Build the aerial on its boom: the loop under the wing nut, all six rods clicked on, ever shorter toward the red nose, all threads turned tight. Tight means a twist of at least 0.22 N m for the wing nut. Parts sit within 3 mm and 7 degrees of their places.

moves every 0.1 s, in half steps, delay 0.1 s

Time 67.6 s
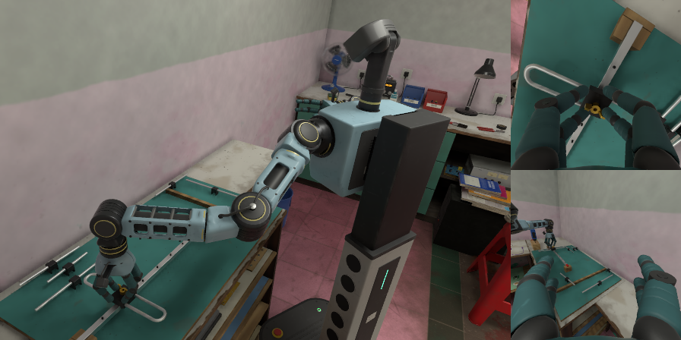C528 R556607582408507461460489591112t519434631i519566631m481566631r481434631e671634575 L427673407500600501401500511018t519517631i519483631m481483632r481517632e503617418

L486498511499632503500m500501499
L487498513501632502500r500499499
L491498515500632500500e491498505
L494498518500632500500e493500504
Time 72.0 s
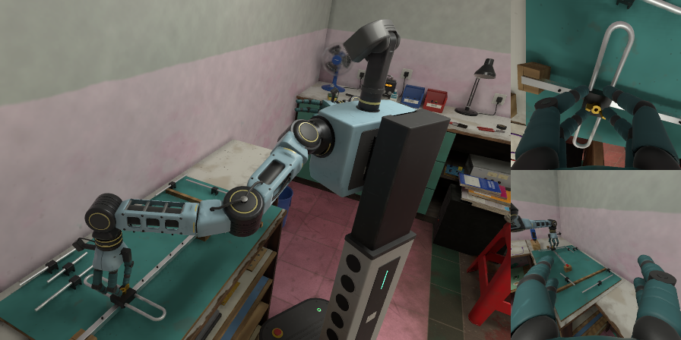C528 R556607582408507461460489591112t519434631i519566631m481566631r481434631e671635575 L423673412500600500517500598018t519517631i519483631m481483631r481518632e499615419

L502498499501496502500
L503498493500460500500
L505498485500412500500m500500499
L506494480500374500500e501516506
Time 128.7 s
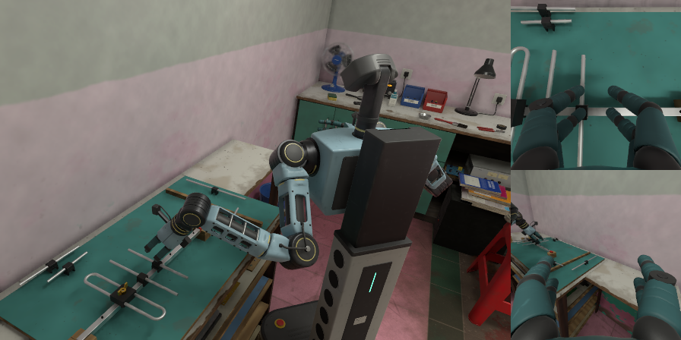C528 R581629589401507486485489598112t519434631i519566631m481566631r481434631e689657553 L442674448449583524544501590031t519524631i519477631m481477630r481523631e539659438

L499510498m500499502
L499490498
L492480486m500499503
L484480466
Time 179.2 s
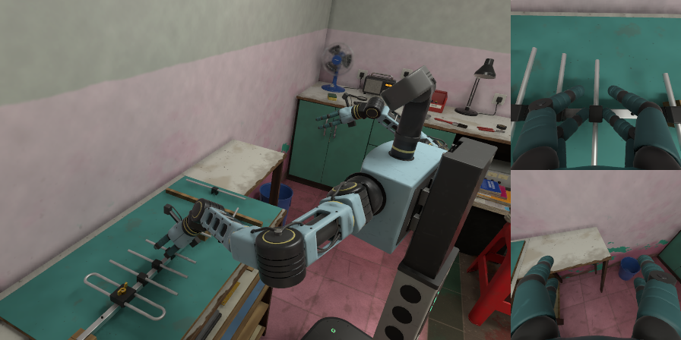C528 R589626622435550557566500575112t519434631i519566631m481566631r481434631e688634567 L446676456443578528544500590031t519524631i519477631m481485630r481515630e518613380

hold
hold
hold
L502500499m500508497r500492497
L502502499m500501500r500501500
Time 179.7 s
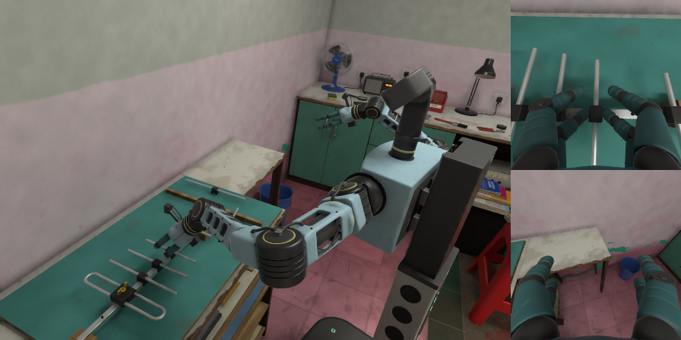C528 R588626622435550557566500575112t519434631i519566631m481566631r481434631e688634567 L446676456443578528544500590031t519524631i519477631m481485630r481515630e518613380

L502504499t500502500i500498500m500498500r500502500
L502504499t500503500i500497500m500497500r500503500
L502498499t500501500i500498500
L503490501500502500500
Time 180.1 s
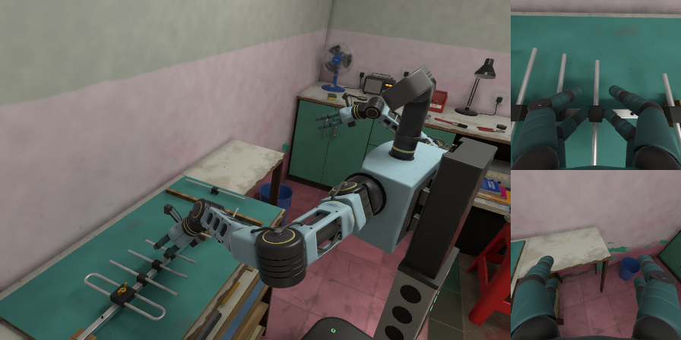C528 R589626622435550557566500575112t519434631i519566631m481566631r481434631e688634567 L446677456443578528544500590035t519526631i519475631m481482631r481518631e518613380

L511474510500508500500m500494500r500506500
L522464524500518500500m500494500r500506500
L540462550500534500500m500494500
L558470572500550500500m500497500
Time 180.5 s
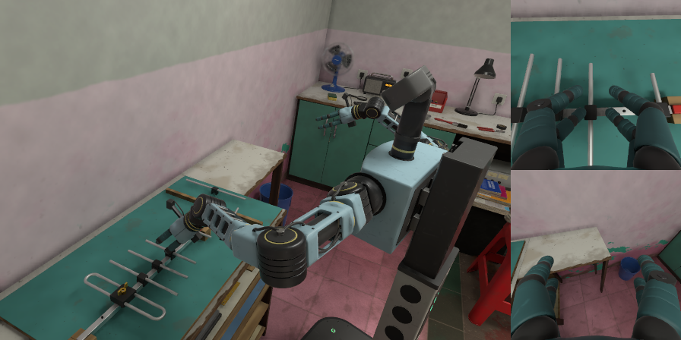C528 R589626622435550557566500575112t519434631i519566631m481566631r481434631e688634567 L448672459445578531550500587034t519525631i519475631m481477631r481523631e519612379

L573480591500564500500r500502500
L580490599500570500500
L583496604502574499500
L583498604502574499500
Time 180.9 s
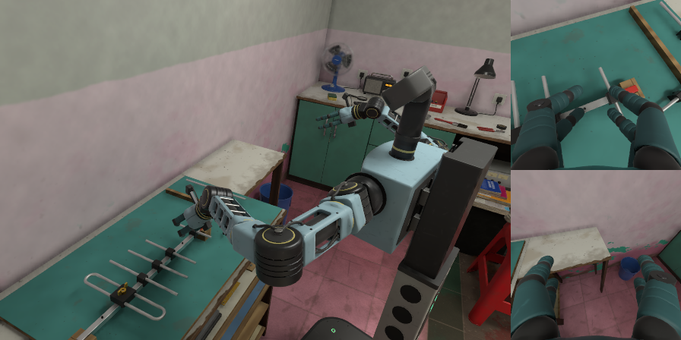C528 R589626622435550557566500575112t519434631i519566631m481566631r481434631e688634567 L460669475460578548578501563034t519525631i519475631m481475631r481525631e517613381

L584500606502574499500
L586500605502574499500
L584500603502574499500e453528564
L583502601502572499500
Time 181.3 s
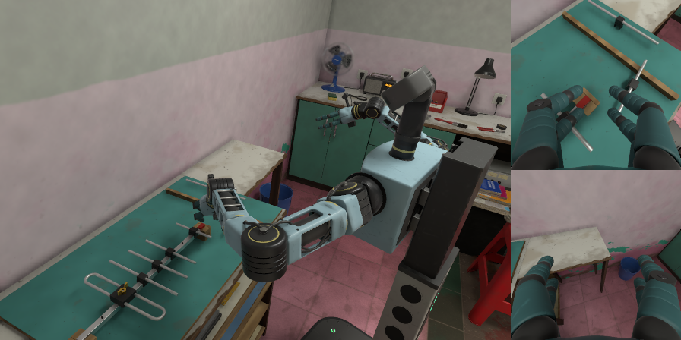C528 R589626622435550557566500575112t519434631i519566631m481566631r481434631e688634567 L475669494485578561597500523034t519525631i519475631m481475631r481526631e511617388

L578504593502568499500
L571512581502560499500
L554518561502546499500
L537524541500530500500
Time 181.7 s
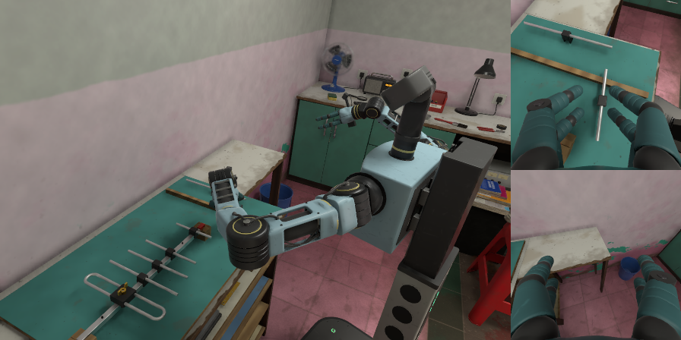C528 R589626622435550557566500575112t519434631i519566631m481566631r481434631e688634567 L488671510510578562599500484034t519525631i519475631m481475631r481526631e503622400

L520524521500516500500
L510520508
L503514501
L502510499
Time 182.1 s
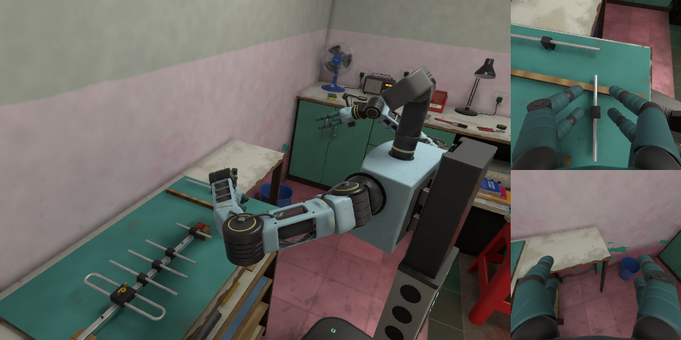C528 R589626622435550557566500575112t519434631i519566631m481566631r481434631e688634567 L492675514517578560597500474034t519525631i519475631m481475631r481526631e501625407

hold
hold
hold
L499502498t500496500i500504500m500504500r500496500
L499506498t500492498i500512497m500511497r500489497
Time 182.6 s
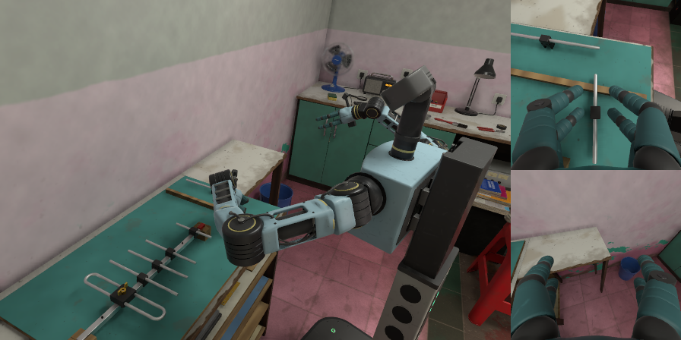C528 R589626622435550557566500575112t519434631i519566631m481566631r481434631e688634567 L492676514517578560597500474034t519525631i519475631m481475631r481526631e501626407

L499510498t500497500i500503500m500503500r500496500
L502514499t500490497i500515495m500515495r500486496
L502516499t500502501i500497501m500497501r500503501
L502518499
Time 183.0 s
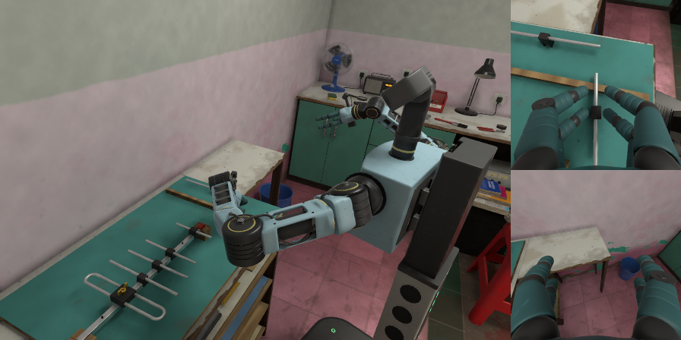C528 R589626622435550557566500575112t519434631i519566631m481566631r481434631e688634567 L492678514517578560597500474016t519517630i519485629m481485629r481516629e501626407

L501520497r500507503
L501522497
L499524498r500501501
L500526500
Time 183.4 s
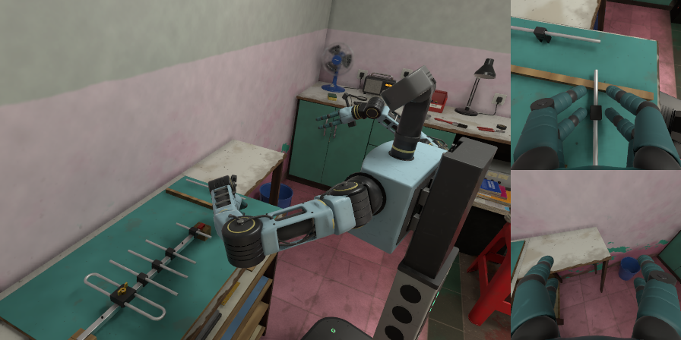C528 R589626622435550557566500575112t519434631i519566631m481566631r481434631e688634567 L492682514517578560597500474026t519521631i519479631m481479630r481522631e501628407

L502522499
L502514499
hold
hold
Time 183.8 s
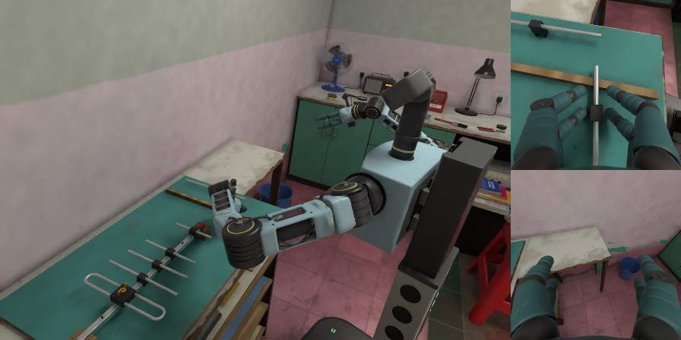C528 R589626622435550557566500575112t519434631i519566631m481566631r481434631e688634567 L492685514517578560597500474026t519521631i519479631m481479631r481522631e501629408

hold
Lm500508501r500492500
Lm500513497r500485496
Lm500514497r500485496
Lm500515494r500484494
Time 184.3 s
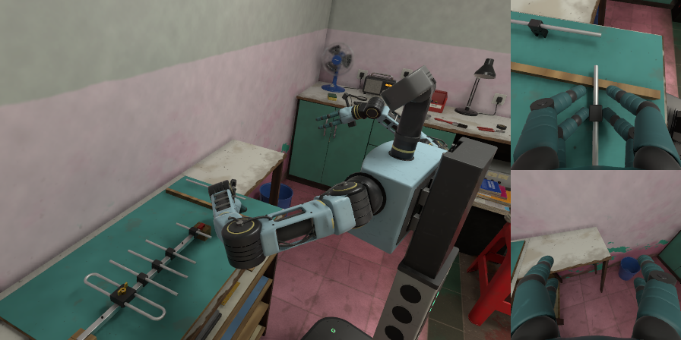C528 R589626622435550557566500575112t519434631i519566631m481566631r481434631e688634567 L492686514516578560597500474026t519521631i519479631m481484631r481516631e501629408

Lm500517493r500484493
Lr500484493
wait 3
L501492497
L501480497
L497456495500496500500
L491436489500488500500
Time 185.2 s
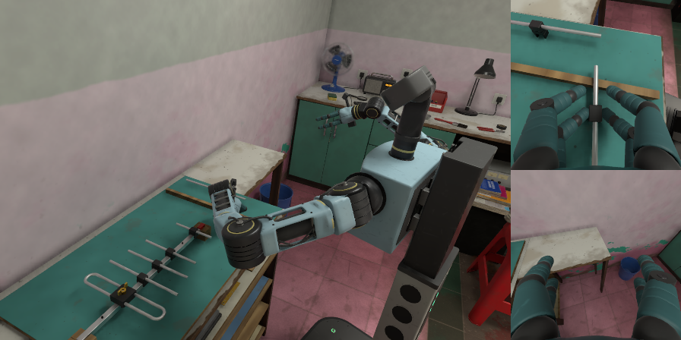C528 R589626622435550557566500575112t519434631i519566631m481566631r481434631e688634567 L492684514517578560597500474026t519521631i519479631m481484631r481515631e501629408

L476424472500472500500
L463422455500458500500
L447436436502444499500
L438454426502434499500
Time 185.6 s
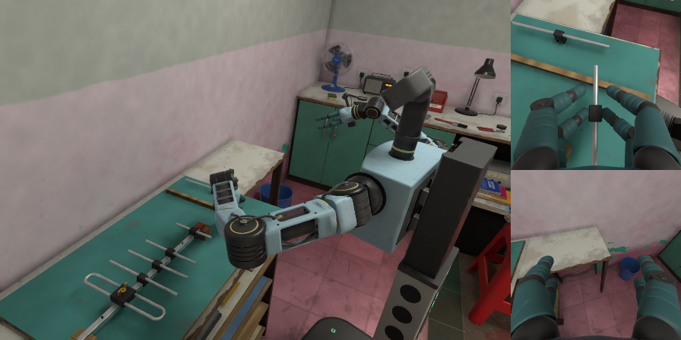C528 R589627622435550557566500575112t519434631i519566631m481566631r481434631e688634567 L488673510508578562599500488026t519521631i519479631m481484631r481515631e503624402

L432474420500428500500
L430484416500426500500
L430492416500426500500
L430496416500428500500
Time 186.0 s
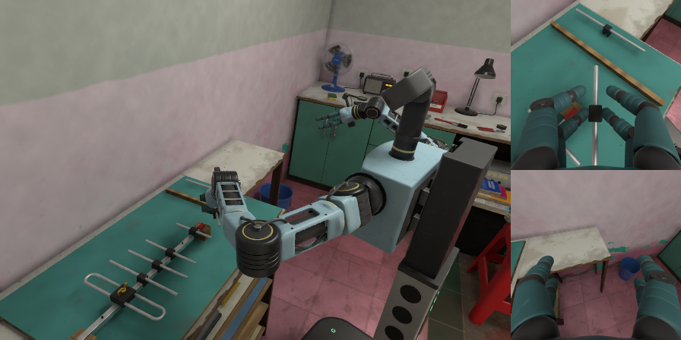C528 R589626622435550557566500575112t519434631i519566631m481566631r481434631e688634567 L476666497482578560596500529027t519522631i519479631m481484631r481515631e509618391

L430500416498428501500
L432504415498428501500
L434510419498428501500
L440514425498434501500
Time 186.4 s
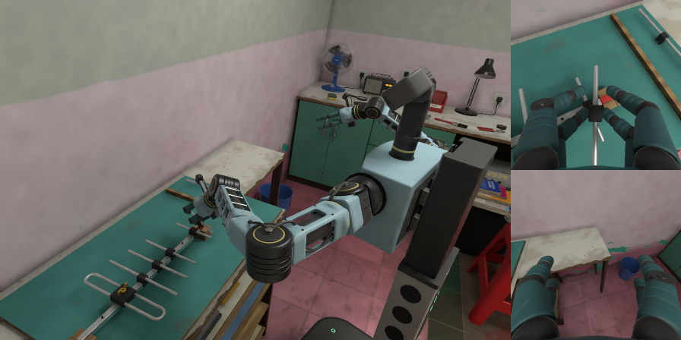C528 R589626622435550557566500575112t519434631i519566631m481566631r481434631e688634567 L463666482458578547574499567027t519522631i519479631m481484631r481515631e513615385

L453520442498448501500
L468524459498464501500
L484524477498478501500
L493520488
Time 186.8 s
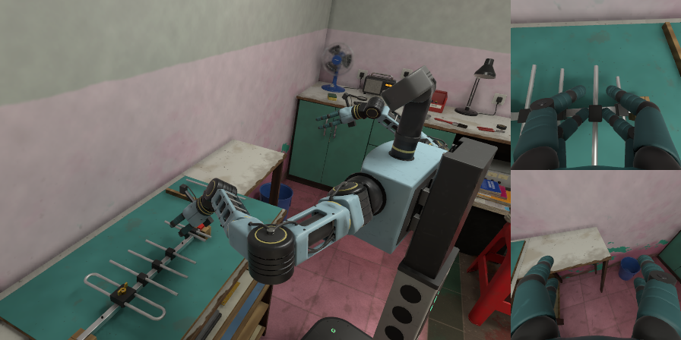C528 R589626622435550557566500575112t519434631i519566631m481566631r481434631e688634567 L453669471445578531548499588027t519522631i519479631m481484631r481515631e514615384

L499512494
L501506497
L502504499
hold
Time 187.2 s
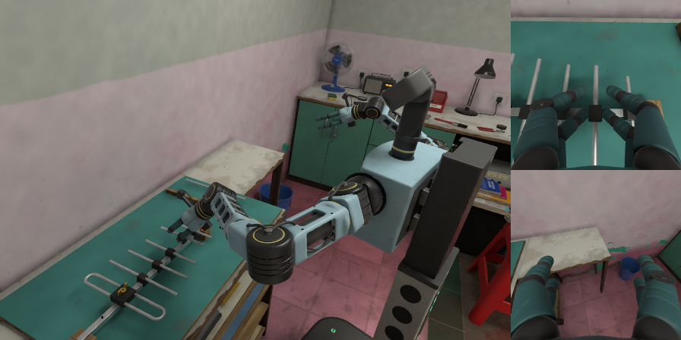C528 R589626622435550557566500575112t519434631i519566631m481566631r481434631e688634567 L452672469443578528544500590027t519522631i519479631m481484631r481515631e513616385

hold
hold
L502500499
L503504501
L502510503
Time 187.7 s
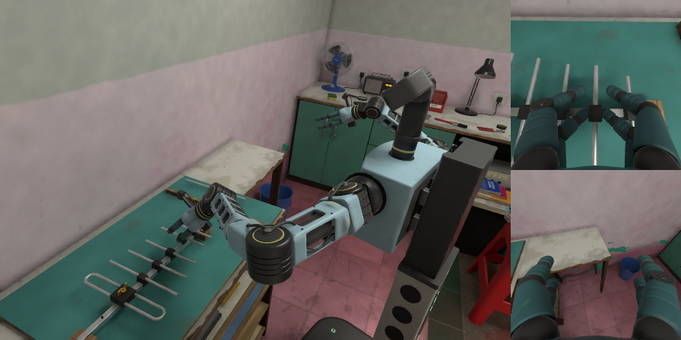C528 R589626622435550557566500575112t519434631i519566631m481566631r481434631e688634567 L452673469443578527544500590027t519522631i519479631m481484631r481515631e513616385

L502516503
L501518502498500501500
L502516499
L502512499
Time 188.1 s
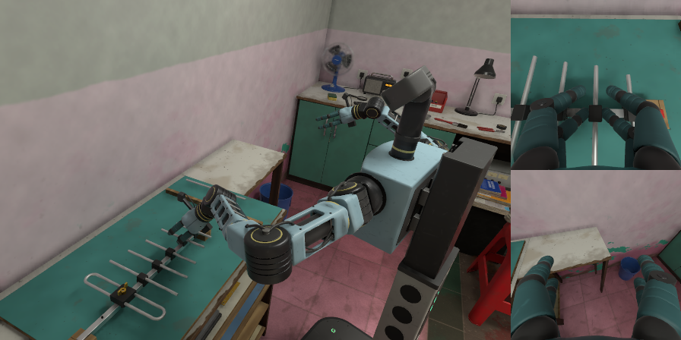C528 R589626622435550557566500575112t519434631i519566631m481566631r481434631e688634567 L452675470443578527544501590027t519522631i519479631m481484631r481515631e513617386

L502508499
L502504499
hold
hold
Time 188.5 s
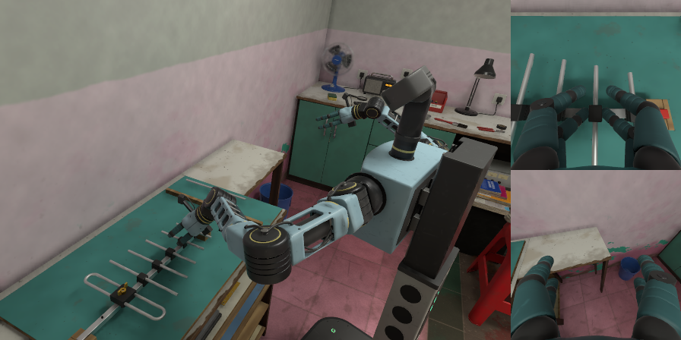C528 R589626622435550557566500575112t519434631i519566631m481566631r481434631e688634567 L452677470443578527544501590027t519522631i519479631m481484631r481515631e512617386

Lm500509497r500492497
Lm500501500r500501500
Lt500502500i500498500m500498500r500502500
Lm500497500r500503500
Li500499500
Lr500501500
L502486499m500496500r500505500
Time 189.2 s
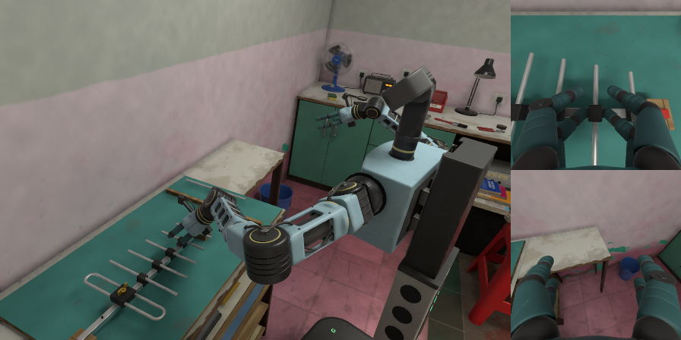C528 R589626622435550557566500575112t519434631i519566631m481566631r481434631e688634567 L452677470443578527544501590030t519523631i519477631m481481631r481518631e512617386

L502464499m500496500
L497456488i500499500
L487468468m500498500
L481490462r500501500
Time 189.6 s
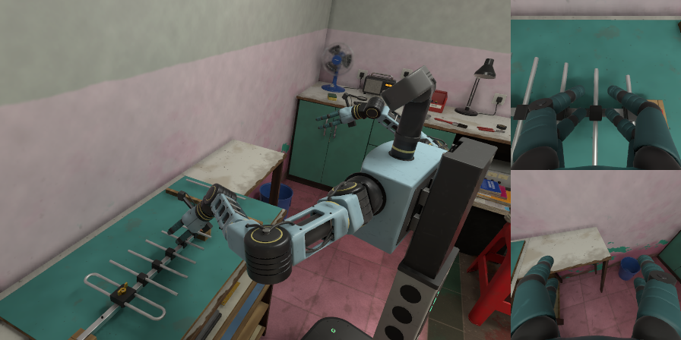C528 R589626622435550557566500575112t519434631i519566631m481566631r481434631e688634567 L452673469443578527544501590030t519524631i519477631m481478631r481522631e513616385

L487512471
L494522487
L501526497
L502524499r500501501
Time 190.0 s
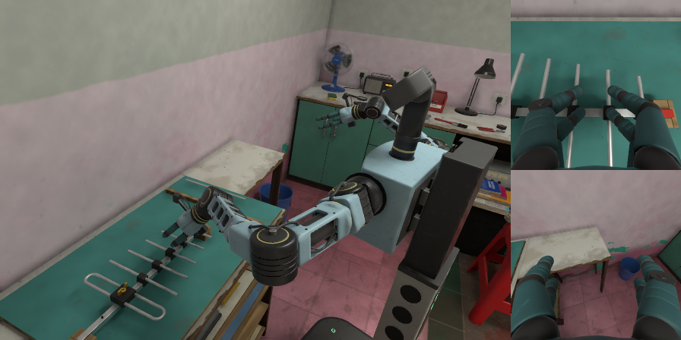C528 R589626622435550557566500575112t519434631i519566631m481566631r481434631e688634567 L450673465443578527544501590031t519524631i519476631m481477631r481523630e515614383

L501524497
L500512496
L500490496r500505503
L504480507
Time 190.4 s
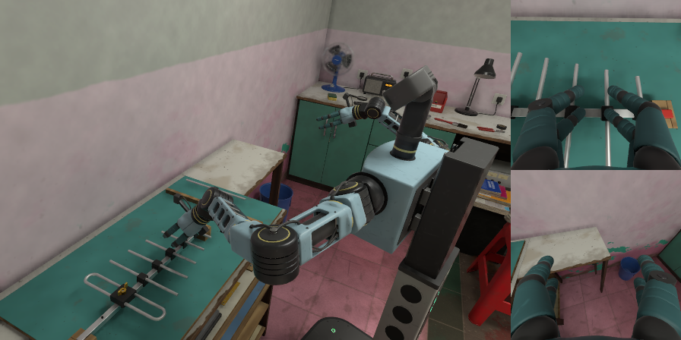C528 R589627622435550557566500575112t519434631i519566631m481566631r481434631e688633567 L450673465443577528544500590031t519524631i519476631m481477631r481520629e515614383

L515480528r500505502
L520494537r500501500
L517512527r500499499
L507526512500500500500
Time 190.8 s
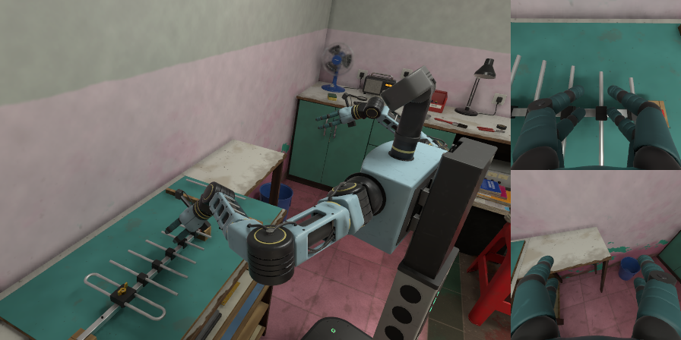C528 R588626622435550557566500575112t519434631i519566631m481566631r481434631e688634567 L452671468443578527544501590031t519524631i519476631m481477631r481525632e514616385

L502532499
L501528497
hold
L502506499
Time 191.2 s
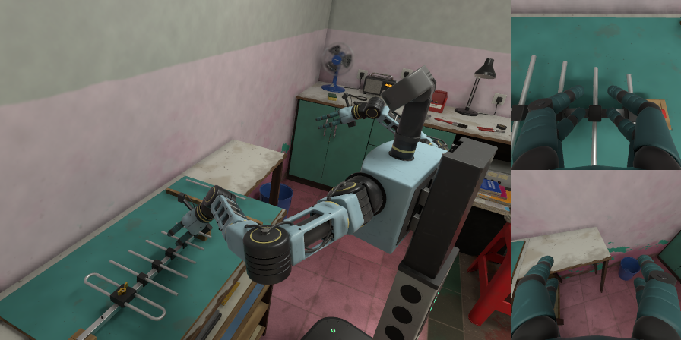C528 R589626622435550557566500575112t519434631i519566631m481566631r481434631e688634567 L452676470443578527544501590031t519524631i519476631m481477631r481523631e512617386

hold
hold
hold
Lm500509501r500491501
Lm500514497r500486497
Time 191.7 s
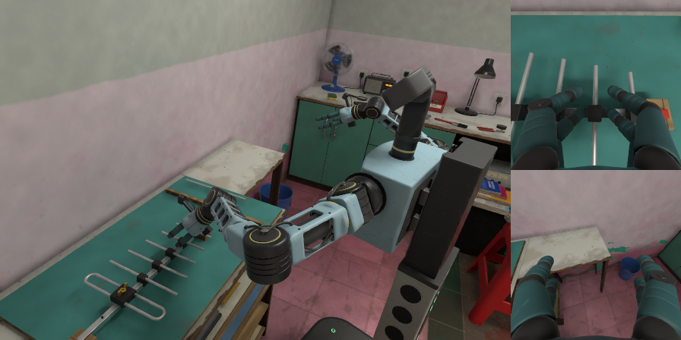C528 R589626622435550557566500575112t519434631i519566631m481566631r481434631e688634567 L453677470443578527544501590031t519524631i519476631m481477631r481523631e512617386

Lm500514497r500486497
Lm500516494r500485495
Lm500517493r500484493
Lr500484493
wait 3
L502494499
L502490499
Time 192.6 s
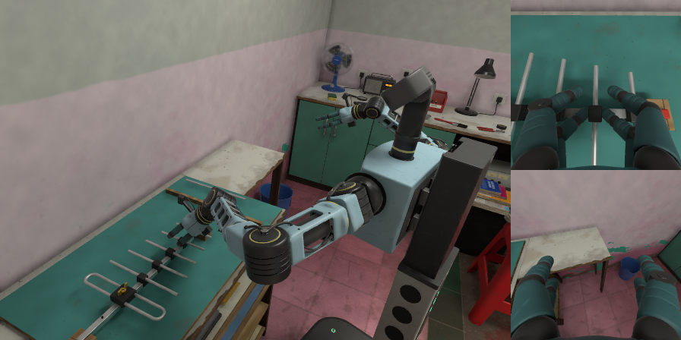C528 R589626622435550557566500575112t519434631i519566631m481566631r481434631e688634567 L452677470443578527544501590031t519524631i519476631m481484631r481515630e512617386

L502490499
hold
hold
hold
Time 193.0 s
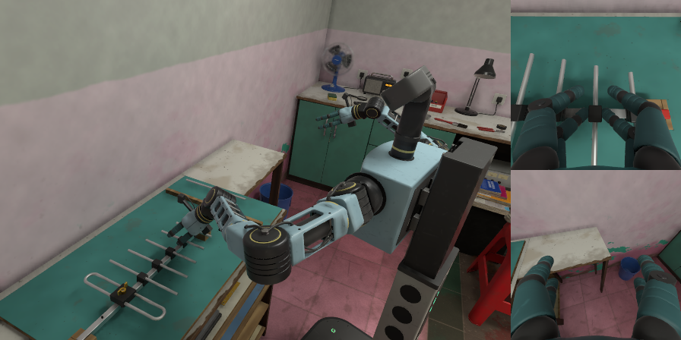C528 R589626622435550557566500575112t519434631i519566631m481566631r481434631e688634567 L452676470443578527544501590031t519524631i519476631m481484631r481515630e512617386

hold
L502500499m500509497r500492497
L502502499m500501500r500501500
L502504499t500502500i500498500m500498500r500502500
Lt500503500i500497500m500496500r500503500
L502496499t500502500i500499500
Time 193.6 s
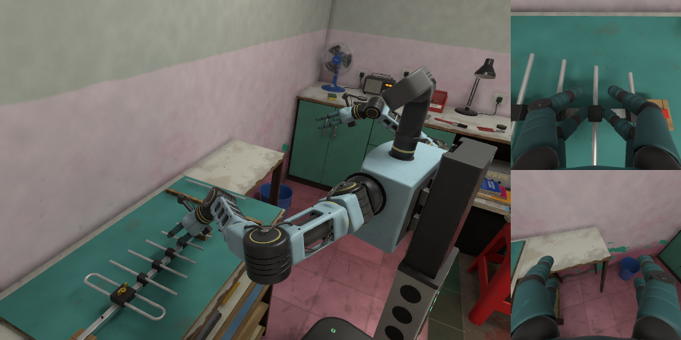C528 R589626622435550557566500575112t519434631i519566631m481566631r481434631e688634567 L452677470443578527544501590032t519524631i519476631m481482631r481517631e512617386

L504488502
L506472522m500494500r500507500
L512464549501500502500
L519464592e454518563
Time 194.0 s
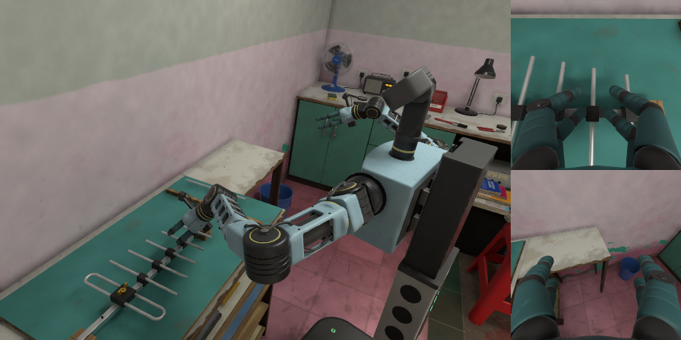C528 R589626622435550557566500575112t519434631i519566631m481566631r481434631e688634567 L453674472443578527544501590035t519526631i519475631m481477631r481521631e512617386

L525474628502500503500e440528598
L529482654503500505500r500502500e437536626
L533490665503500505500
L535494668503500505500
